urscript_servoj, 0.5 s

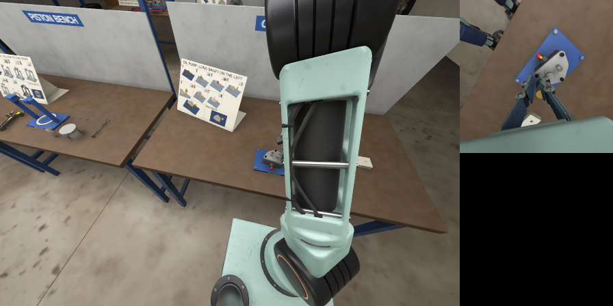R joints -42 29 -50 125 34 40 6, 414 -6 98, 0 -1 -100, 59 80 0, 14. Torso joints 395. Base. Camera -9 151 671, 56 13 -82, 22 -98 0
servoj([-0.7344, 0.4988, -0.8679, 2.1858, 0.5868, 0.7025, 0.0980])
rq_move(230)
set_torso([0.395])
set_base([0.000, 0.000, 0.0000])

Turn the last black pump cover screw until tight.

servoj([-0.4944, 0.4099, -0.5760, 2.1833, 0.3585, 0.6388, -0.8637])
